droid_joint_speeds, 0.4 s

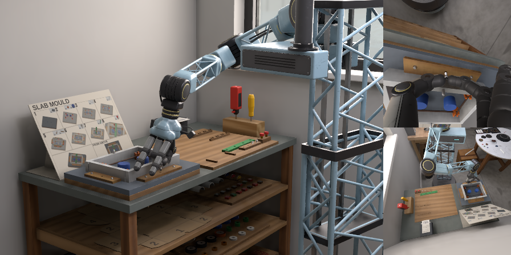R joints 16 108 66 123 -129 76 1, 406 386 934, 12 16 -98, -42 90 9, 3, tips 0 -16 158, 30 118 163, 0 11 160, -30 115 165. Torso joints 825. Base. Camera -1215 1608 1543, 75 -63 -23, -64 -76 -1

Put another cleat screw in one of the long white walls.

[0.00, 0.00, -0.01, -0.01, -0.01, -0.01, 0.00, 1.00, 0.000, 0.000, 0.000, 0.000, 0.000, 0.000, 0.000, 0.000, 0.000, 0.000, 0.000, 0.000, 0.000, 0.000, 0.000, 0.000]
